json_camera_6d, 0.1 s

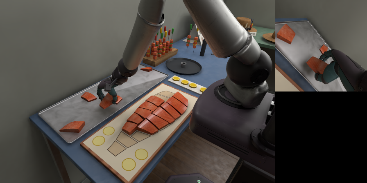R -136 38 833, 3 75 66, -88 -29 37, 45, tips 15 18 124, 24 77 125, 7 78 126, -10 41 61, -21 40 55. Base. Camera 571, 2 -82 -57
{"arm": {"position": [-0.136, 0.038, 0.833], "rotation": [-0.470, 0.593, -0.653, -0.882, -0.287, 0.374], "gripper": 0.045, "thumb": [0.015, 0.018, 0.124], "index": [0.024, 0.077, 0.125], "middle": [0.007, 0.078, 0.126], "ring": [-0.010, 0.041, 0.061], "little": [-0.021, 0.040, 0.055]}, "base": [0.000, 0.000, 0.000]}

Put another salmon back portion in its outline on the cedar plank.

{"arm": {"position": [-0.081, 0.011, 0.835], "rotation": [-0.724, 0.478, -0.498, -0.687, -0.429, 0.586], "gripper": 0.030, "thumb": [0.015, 0.021, 0.124], "index": [0.024, 0.075, 0.125], "middle": [0.007, 0.075, 0.125], "ring": [-0.010, 0.041, 0.061], "little": [-0.022, 0.040, 0.056]}, "base": [0.000, 0.000, 0.000]}
